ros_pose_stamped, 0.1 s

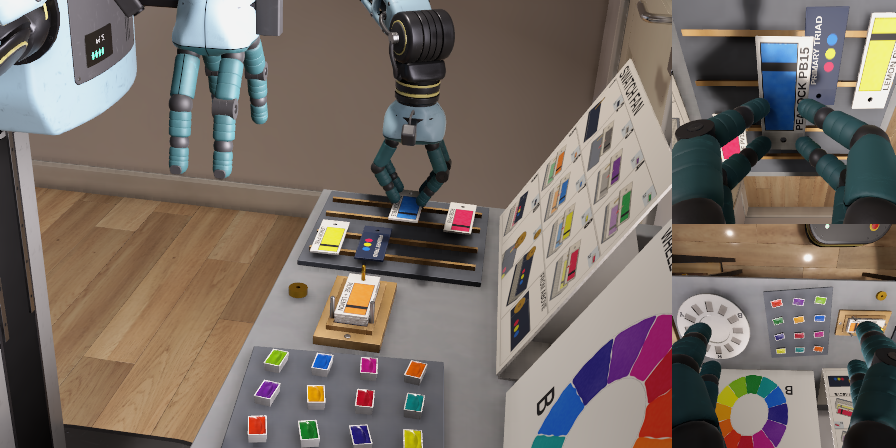R 366 -348 320, 0 0 -100, 0 100 0, 112, tips 19 -66 131, 19 66 131, -19 66 131, -19 -66 131. L 508 98 83, 0 0 -100, -100 3 0, 21, tips 19 18 130, 19 -19 130, -19 -19 131, -19 18 131. Base. Camera 579 -1092 611, -13 89 -44, 99 16 3
right_pose: {position: {x: 0.3656, y: -0.3479, z: 0.3199}, orientation: {x: 0.000, y: -1.000, z: 0.000, w: 0.001}}
right_gripper: {position: 0.1117}
right_thumb: {thumb_x: 0.0186, thumb_y: -0.0659, thumb_z: 0.1312}
right_index: {index_x: 0.0186, index_y: 0.0657, index_z: 0.1312}
right_middle: {middle_x: -0.0186, middle_y: 0.0657, middle_z: 0.1312}
right_ring: {ring_x: -0.0186, ring_y: -0.0657, ring_z: 0.1312}
left_pose: {position: {x: 0.5083, y: 0.0978, z: 0.0833}, orientation: {x: -0.695, y: 0.719, z: 0.002, w: 0.000}}
left_gripper: {position: 0.0213}
left_thumb: {thumb_x: 0.0186, thumb_y: 0.0185, thumb_z: 0.1302}
left_index: {index_x: 0.0186, index_y: -0.0190, index_z: 0.1305}
left_middle: {middle_x: -0.0186, middle_y: -0.0191, middle_z: 0.1306}
left_ring: {ring_x: -0.0186, ring_y: 0.0184, ring_z: 0.1306}
base: {forward: 0.0000, left: 0.0000, turn_left: 0.000}

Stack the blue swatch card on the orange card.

right_pose: {position: {x: 0.3655, y: -0.3480, z: 0.3200}, orientation: {x: 0.000, y: -1.000, z: -0.001, w: 0.001}}
left_pose: {position: {x: 0.4941, y: 0.0324, z: 0.0901}, orientation: {x: -0.695, y: 0.719, z: 0.001, w: -0.002}}
left_gripper: {position: 0.0068}
left_thumb: {thumb_x: 0.0186, thumb_y: 0.0010, thumb_z: 0.1226}
left_index: {index_x: 0.0186, index_y: 0.0090, index_z: 0.1170}
left_middle: {middle_x: -0.0186, middle_y: 0.0094, middle_z: 0.1161}
left_ring: {ring_x: -0.0186, ring_y: -0.0101, ring_z: 0.1161}
base: {forward: 0.0001, left: 0.0000, turn_left: 0.000}
